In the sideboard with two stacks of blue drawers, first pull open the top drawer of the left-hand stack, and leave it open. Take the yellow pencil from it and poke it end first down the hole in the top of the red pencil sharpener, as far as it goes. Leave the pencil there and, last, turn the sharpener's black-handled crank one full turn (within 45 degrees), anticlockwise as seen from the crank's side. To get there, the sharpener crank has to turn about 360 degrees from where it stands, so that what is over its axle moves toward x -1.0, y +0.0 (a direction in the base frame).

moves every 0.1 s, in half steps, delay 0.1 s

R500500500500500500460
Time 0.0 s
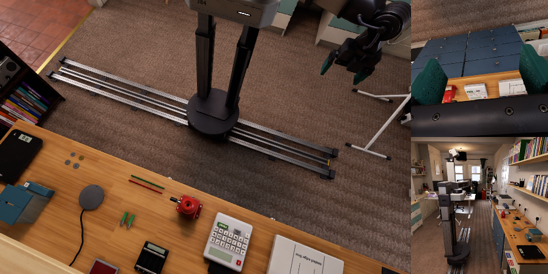C567 R611631362500600500594500465094e593582379

R498500484496500501460
R493500461492500501460
R485500431486502504500
R481498408482502504460
R478496386476502505465
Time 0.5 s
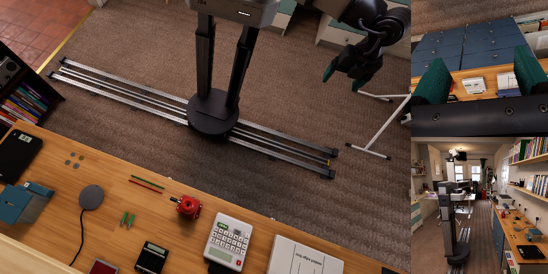C567 R609631353498600494593499464076e592582375

R475494374475502505500
R474492366473502506500
R471490365473504506500
R469486363471502508500
R467484361471502510500
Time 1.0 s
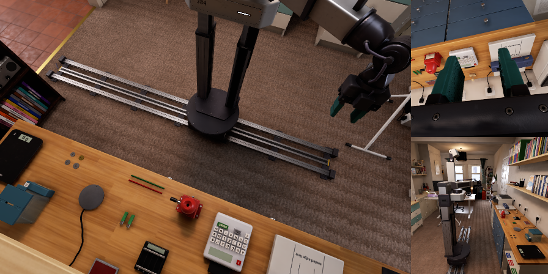C567 R602629321494596473593496463046e591582356

R465482361471500512500
R463478362472500514500
R463476364472498514500
R464476370474498514500
R468476383476498513500
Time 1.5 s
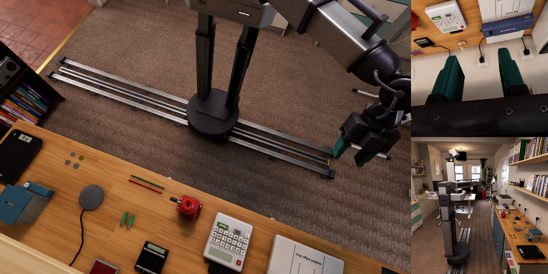C567 R594625287484587453593497464046e589582334

R470476397478500513500
R475480421483500510500
R483484438487500506500
R491490461490500503500
R496494482
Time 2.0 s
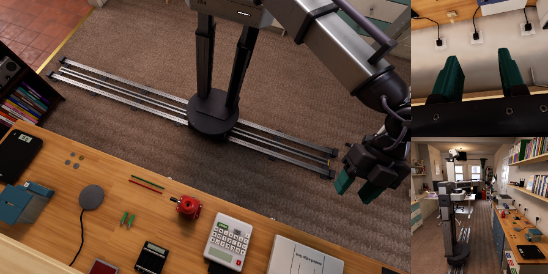C567 R588620266478578441594500465046e587582318

hold
hold
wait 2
R500504500
R500510500
R500518500e500518500
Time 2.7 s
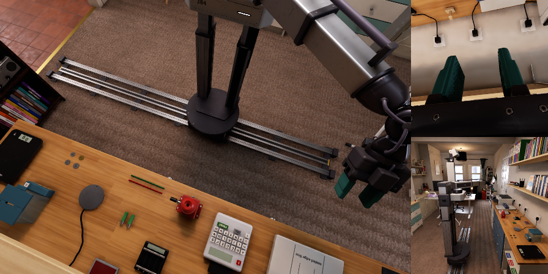C567 R587620265477577440593500465046e587582317

R500526500e500524500
R500532500e500532500
R500538500e500538500
R500544500e500542498
R500552500e500546498
